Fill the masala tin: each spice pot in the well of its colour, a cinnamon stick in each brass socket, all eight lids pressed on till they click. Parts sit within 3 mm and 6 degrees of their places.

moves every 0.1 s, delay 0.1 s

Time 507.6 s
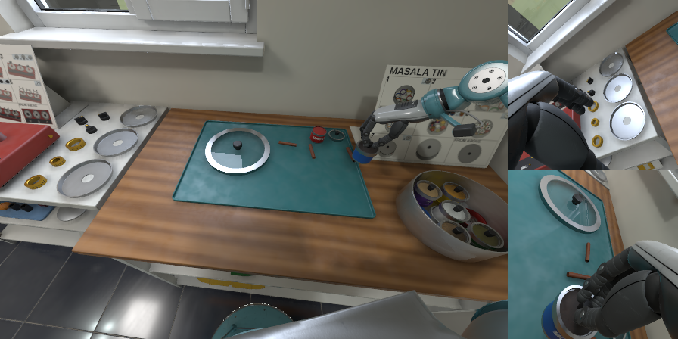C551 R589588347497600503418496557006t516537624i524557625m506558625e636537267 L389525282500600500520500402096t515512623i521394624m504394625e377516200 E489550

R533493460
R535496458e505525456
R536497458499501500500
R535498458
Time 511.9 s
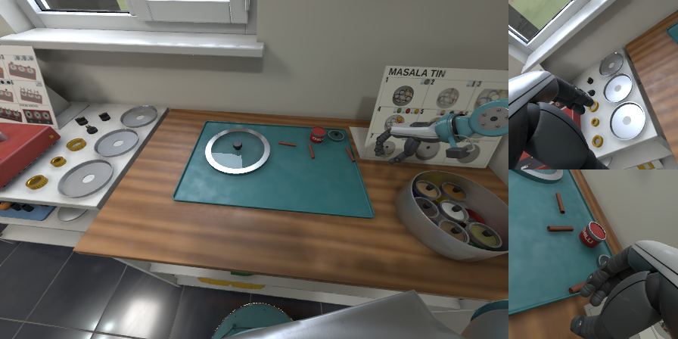C551 R602599348498600502451497587023t515528625i524566625m507566625e638542260 L389526283500600500520500402096t515512623i521394624m504394625e377517200 E489550

R481505555502515500500e476489553
R483505556501515500500
R484504556501516500500
R486505555502516500500
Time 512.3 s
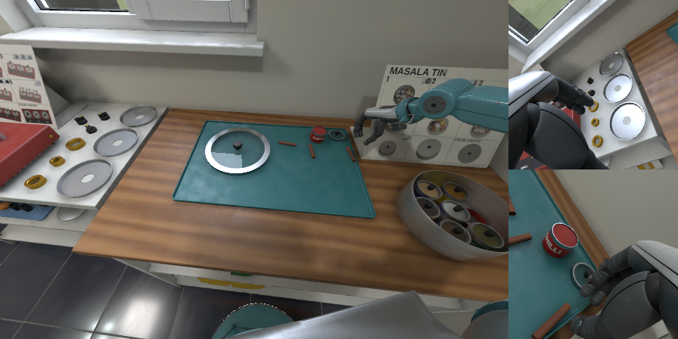C551 R594601370498600503471497596023t515528625i524566625m507566625e629535282 L389525282500600500520500402096t515512623i521394624m504394625e377516200 E489550

R488506553502514500500
R491509543501511499500
R494510530501509499500e471505525
R497507515e484501512
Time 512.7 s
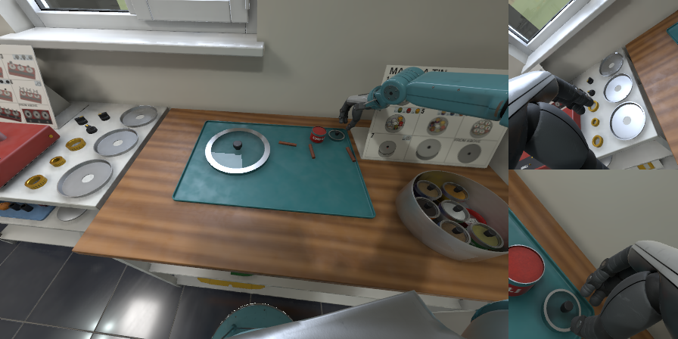C551 R588604391499600503490496599023t515528625i524566625m507566625e613536299 L389525282500600500520500402096t515512623i521394624m504394625e377516200 E489550

hold
R501500501
hold
hold
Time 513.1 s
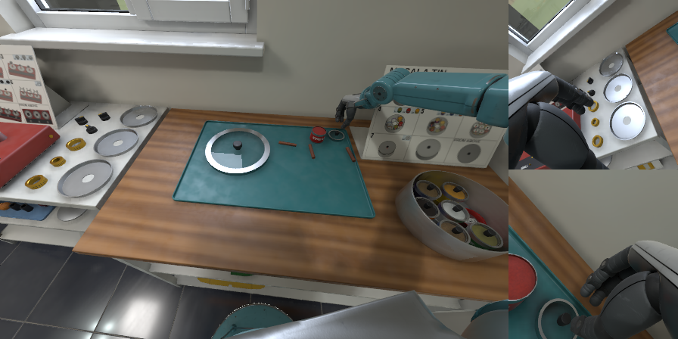C551 R587606395500600504495496600023t515528625i524566625m507566625e609536303 L389525282500600500520500402096t515512623i521394624m504394625e377516200 E489550

hold
R501509500
R501518500500501500500
R501521500
R500519500
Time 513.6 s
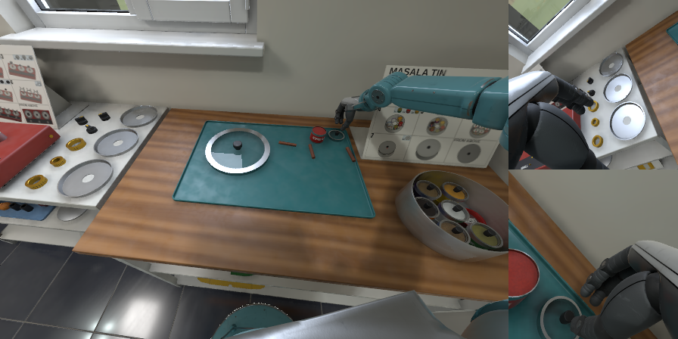C551 R588609395500600504495496600023t515528625i524566625m507566625e609538303 L389525282500600500520500402096t515512623i521394624m504394625e377516200 E489550

R500516500
R500512500t500504500i500498500m500497500
R500508500t500506500i500496500m500495500
Rt500506500i500496500
